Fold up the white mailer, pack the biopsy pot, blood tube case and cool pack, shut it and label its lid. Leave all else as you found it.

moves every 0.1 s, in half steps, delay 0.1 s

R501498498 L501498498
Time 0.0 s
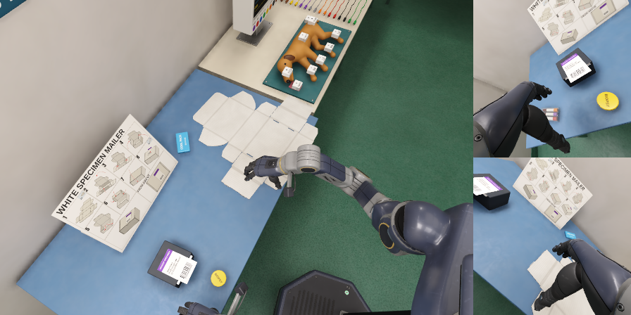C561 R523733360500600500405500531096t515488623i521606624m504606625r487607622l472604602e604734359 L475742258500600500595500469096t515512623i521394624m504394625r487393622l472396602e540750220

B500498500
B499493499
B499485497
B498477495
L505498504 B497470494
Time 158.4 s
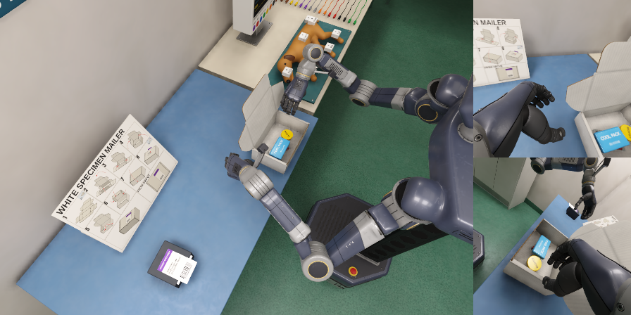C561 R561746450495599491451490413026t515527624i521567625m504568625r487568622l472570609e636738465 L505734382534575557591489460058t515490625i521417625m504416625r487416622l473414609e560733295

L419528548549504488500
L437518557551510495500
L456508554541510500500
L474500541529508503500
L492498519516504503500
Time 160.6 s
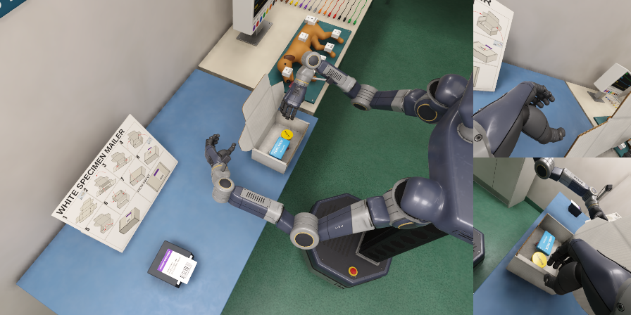C561 R561758450495599491451490414008t516539622i521561624m504564624r487565622l473567609e639744462 L490739408547536581586500450058t515490625i521417625m504416625r487416622l473414609e557737318

R501524496t499489503m500501501
Rt500495501
Rt500499500
L503498500
Rt500503500i500496500m500497500r500497500l500497500
Rt500505500i500494500m500495500r500494500l500494500
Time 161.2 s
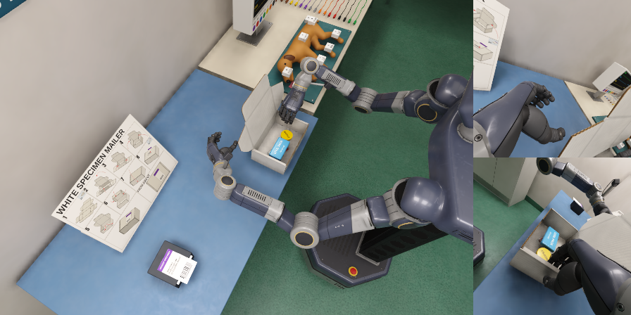C561 R561762450495599491451490414020t515529624i521565626m504565625r487565622l473567610e640745461 L490739409547536581586500450058t515490625i521417625m504416625r487416622l473414609e557737319

Ri500493500m500495500
Rt500504500i500493500m500494500r500494500l500494500
Rt500504500i500493500m500494500r500494500l500494500
Rt500504500i500498499m500494500r500494500l500494500
R504502501t500504499i500495498m500498499r500498499l500493500
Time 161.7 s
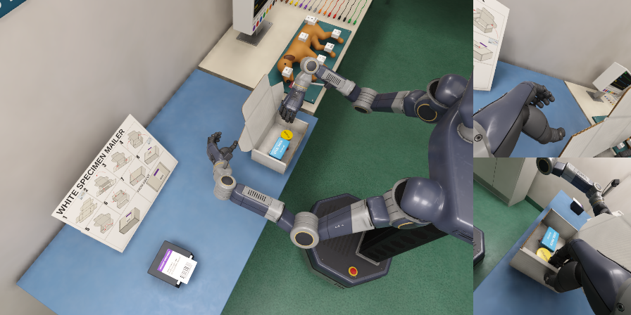C561 R561762450495599491451490414008t515534625i521557627m504557626r487557622l472559610e640745461 L490739409547535581587500450058t515490625i521417625m504416625r487416622l473414609e557737319

R503508503t502522491i499487495m500495497r501496498
R502512501t505537481i498479491m501491495r501494497l501497499
R503516500500502500500t506543474i498476488m501489494l502495498
R503520500t506542475
R503522500m500490495l501496499
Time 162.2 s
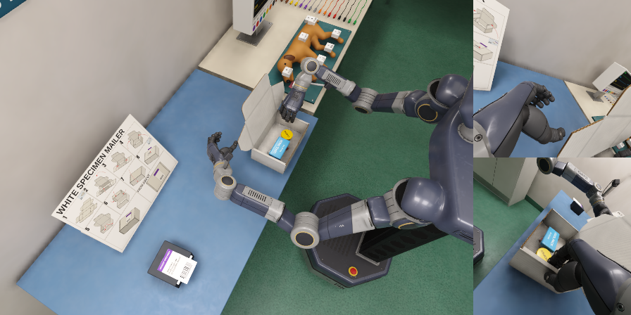C561 R561762450494599491451489414003t516536624i522554626m504554625r487555622l472555610e640746461 L490739408547536581586500450058t515490625i521417625m504416625r487416622l473414609e557737319

R503524500t506541476i497476487m500490494
hold
R502526501
hold
R503526500
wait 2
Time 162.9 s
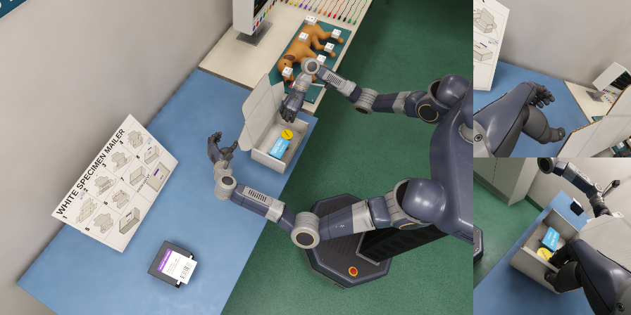C561 R561762450493599491451489413003t516536624i522554625m503555624r487555622l472555610e640746461 L490739408547535581586500450058t515490625i521417625m504416625r487416622l473414609e557737319

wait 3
L519498490
L538496479
L547496474
L553496473e535532461
L556500476e536532462
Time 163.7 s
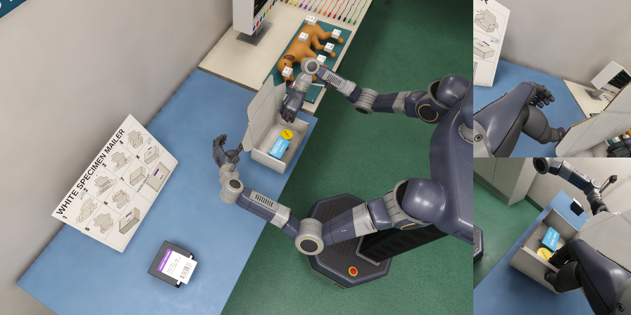C561 R561762450493599491451489413003t516536624i522554625m503554624r487555622l472555610e640746461 L497738404547536581587500450058t515490625i521417625m504416625r487416622l473414609e561743314

L556502479
L557506487
L558508499
L557508513t501504500
L551504529t501505500
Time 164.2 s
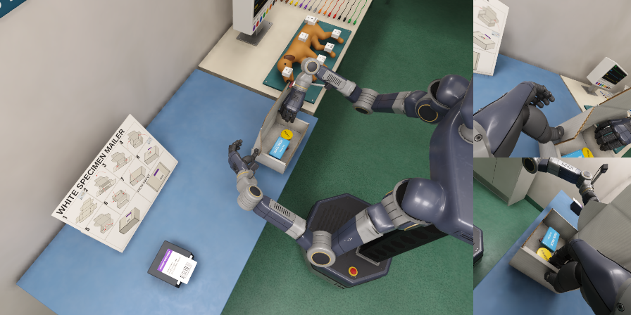C561 R561762450493599491451489413003t516536624i522554625m503554624r487555622l472555610e640746461 L512739399546535581587500450055t514486624i521417625m504416625r487416622l473414609e572752307

L537494540t501506500
L522486546t501506500
L510488532
L503496513t502503500
hold
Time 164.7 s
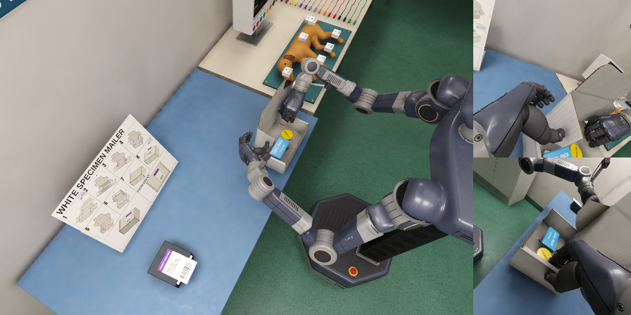C561 R561762450493599491451489413003t516536624i522554625m503554624r487555622l472555610e640746461 L520738408547536581586500450060t514492624i521417625m504416625r487416622l473414609e574754309

hold
Lt502500500
L502500504t501495500i500505500m500505500r500505500l500504500
L503494513t500495500
L505492519t500494500i500505500m500505500r500505500l500504500
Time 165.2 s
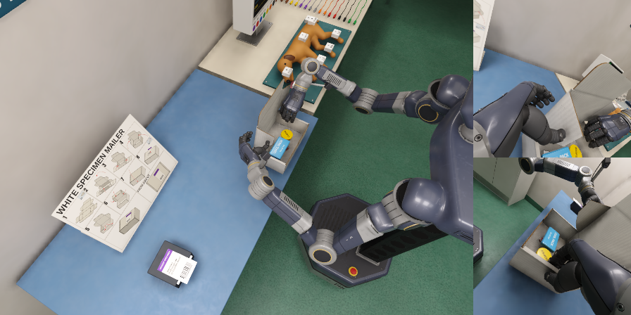C561 R561762450493599491451489413003t515536624i522554625m503554624r487555622l472555610e640746461 L521738408547535581586500450056t515491624i521420625m504419626r487419622l473417610e574754309

L503492521t500495500i500505500m500505500r500505500l500503500e490492502
L503492521t500495500i500505500m500506500r500505500l500503500e489490501
L503492521t501495500i500505500m500505500r500505500l500504500
L503494521t501496500i500505500m500506500r500505500
L503496521t501495500i500502500m500506500r500505500l500504500
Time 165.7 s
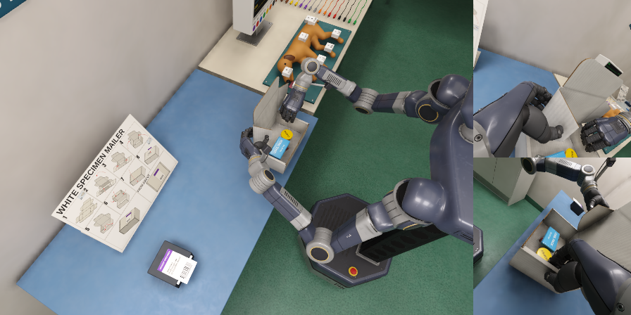C561 R561762450493599491451489413003t516536624i522554625m503554624r487555622l472555610e640746461 L521736413547536581586500450043t514484624i521426625m504426626r487426622l473421609e571752310

L502498523t501501500i501500500m500506500r500505500
L502500523m500503500r500505500l500504500
L502500523t502493499i500505499m500501499r500505500l500509500
L503500518
L504500514t502491499m500501499
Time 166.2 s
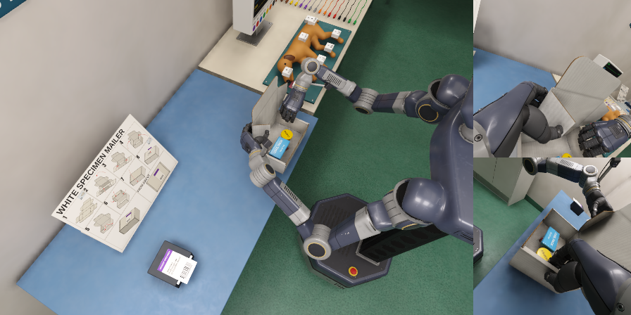C561 R561762450493599491451489413003t516536624i522554625m503554624r487555621l472555610e640746461 L522735419547535581586500450038t513483624i521429625m504433625r487434622l473428610e570751313

L504500511t502494500i500504500m500502500r500502500l500503500
L504500511t501494500i500504500m500502500
L502502510t501493499i500506499m500503500r500503500l500502500
L501502511t501492499i500507499m500504500r500504500l500503500
L501502511t501492498i500507498m500504499l500503500
